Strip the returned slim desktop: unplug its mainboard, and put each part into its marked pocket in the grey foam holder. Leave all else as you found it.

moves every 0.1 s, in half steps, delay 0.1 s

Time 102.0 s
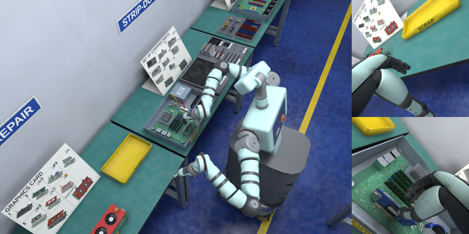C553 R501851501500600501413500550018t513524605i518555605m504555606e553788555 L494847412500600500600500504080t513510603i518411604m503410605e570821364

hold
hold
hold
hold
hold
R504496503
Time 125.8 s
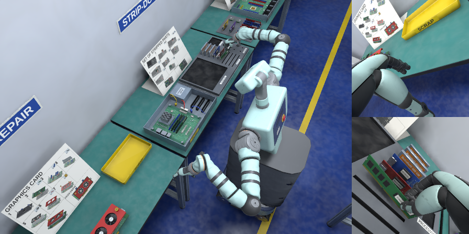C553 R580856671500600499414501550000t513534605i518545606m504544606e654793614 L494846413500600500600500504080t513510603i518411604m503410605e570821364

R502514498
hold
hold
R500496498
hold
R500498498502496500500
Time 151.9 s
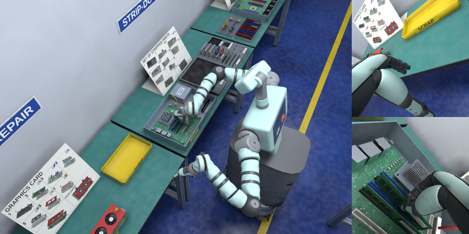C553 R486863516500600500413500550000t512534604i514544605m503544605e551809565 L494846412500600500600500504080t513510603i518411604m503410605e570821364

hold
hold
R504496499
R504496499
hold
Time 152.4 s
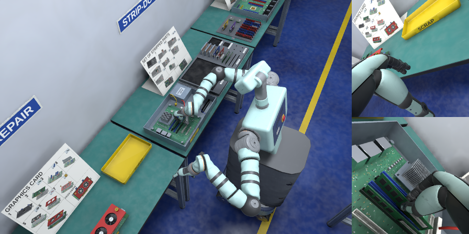C553 R486863516500600500413500550000t512534604i514544605m503544605e551809565 L494847412500600500600500504080t513510603i518411604m503410605e570821364

hold
R502484500t502518492m501495498
R504466501t501517493m501496498
R505440505t501516494i503488495
R509420514t501515494m500496498
R521416539i501489496
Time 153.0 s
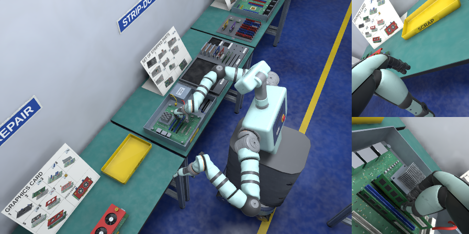C553 R486856516500600500413500550000t512534604i515544605m504545605e551805565 L494847412500600500600500504080t513510603i518411604m503410605e570821364

R532426564i498493497
R540452586t501515494
R546480597t501514495i499492497
R549496602
R551500602
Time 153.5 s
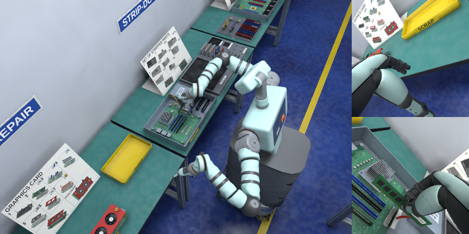C553 R495841534499600500413499550000t512534604i517545605m503546605e560796583 L494847412500600500600500503080t513510603i518411604m503410605e570821364

R553502603
R553502601
R555502601
R557504599
R558504597
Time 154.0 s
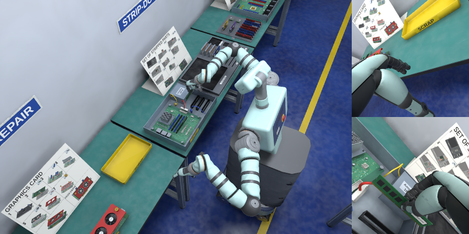C553 R508842562499600500413499550000t512534604i517545606m503546605e580797606 L494847412500600500600500503080t513510603i518411604m503410605e570821364

R560502598
R562502596
R564502595
R565502593
R568502589
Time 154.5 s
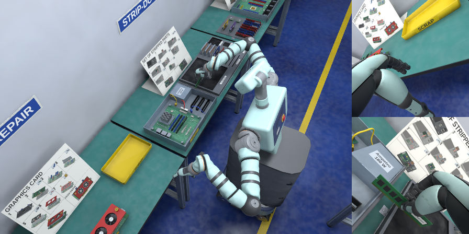C553 R524843588499600500413499550000t512534604i517545606m503546605e607800620 L494847412500600500600500503080t513510603i518411604m503410605e570821364

R570502588
R572500586
R573500584498502500500
R575502583
R575500581
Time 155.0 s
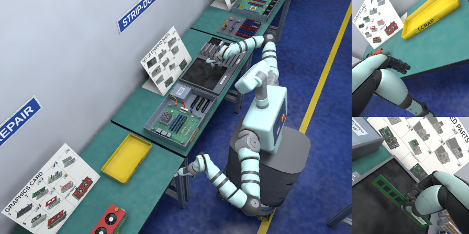C553 R543844613499600500413500550000t512534604i517545606m503546605e636797620 L494846412500600500600500503080t513510603i518411604m503410605e570821364

R577500581t502513495i500490496
R578502579
R580502578500500498500
R583500576
R583500576
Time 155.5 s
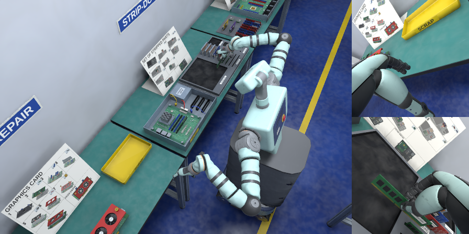C553 R564845635500600499413500550000t513534604i518544606m503546605e657789611 L494846412500600500600500504080t513510603i518411604m503410605e570821364

R583504576e533494476
R579512571
R563536554
R542556535
R521552517
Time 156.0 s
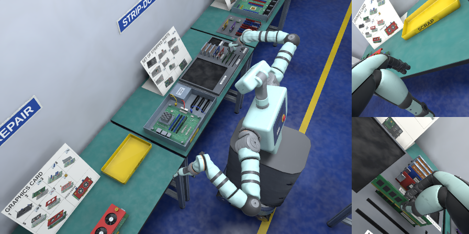C553 R585850654500600499414500550000t513534604i518544606m503545605e665787605 L494846413500600500600500504080t513510603i518411604m503410605e570821364

R507534506
R502514498
hold
hold
hold
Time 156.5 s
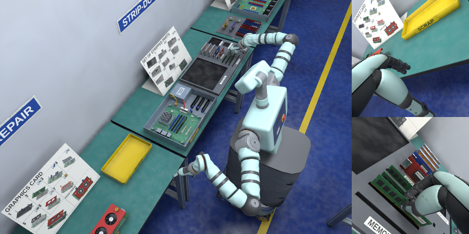C553 R587859657500600499414500550000t513534604i518544606m503545605e664788606 L494846413500600500600500503080t513510603i518411604m503410605e570821364

hold
hold
R498498498
hold
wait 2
R502498498502502502500
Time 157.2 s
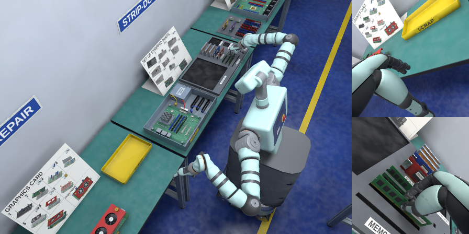C553 R587859657500600499414500550000t513534604i518544606m503545605e663788607 L494846413500600500600500504080t513510603i518411604m503410605e570821364

R502500498505504505500
R504500499509506506500
R504500499509506508500t503513495
R502502498507504507500
R503506496
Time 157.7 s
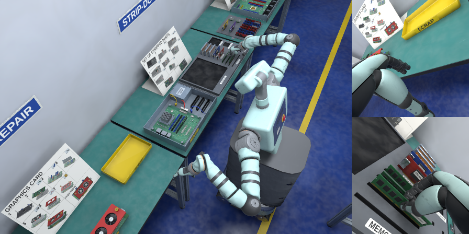C553 R587859657495600505416493554000t514534605i518544606m503545605e665787605 L494846413500600500600500504080t513510603i518411604m503410605e570821364

R502508498
R502508500
R502508500
R500508498
R500506498
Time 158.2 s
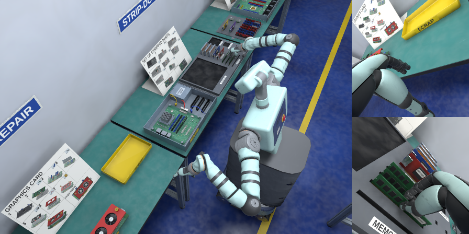C553 R587862657494600506416492554000t514533605i518544606m503545605e664787606 L494846413500600500600500504080t513510603i518411604m503410605e570821364

R500504498
R502504498
hold
hold
hold
